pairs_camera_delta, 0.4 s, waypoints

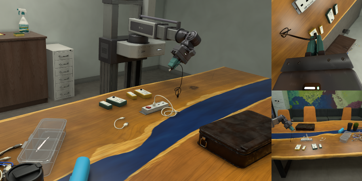R 193 -133 1447, -62 78 -5, -64 -55 -53, 6. Base. Camera 545, 6 -94 -33

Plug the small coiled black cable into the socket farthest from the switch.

position x=-2 y=+28 z=-38 rotation rx=-13.9 ry=+25.2 rz=-7.8 grip=-6 | base forward=+0 left=+0 turn_left=+0.0
